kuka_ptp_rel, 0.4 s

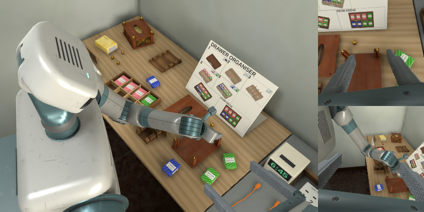R joints 38 45 -7 128 -51 84 -22, 388 -154 580, -22 91 -34, 97 19 -14, 128. L joints 18 22 -41 122 -10 -106 66, 564 213 183, 57 30 -77, 47 -88 0, 70. Torso joints 937. Base. Camera 134 -376 1205, 20 60 -78, 95 -31 0

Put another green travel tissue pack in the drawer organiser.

R: PTP_REL {A1 -0.10, A2 -0.02, A3 -0.01, A4 0.01, A5 -0.06, A6 0.00, A7 -0.07}
L: PTP_REL {A1 -2.79, A2 -6.88, A3 -8.72, A4 -9.52, A5 -11.67, A6 5.06, A7 7.13}
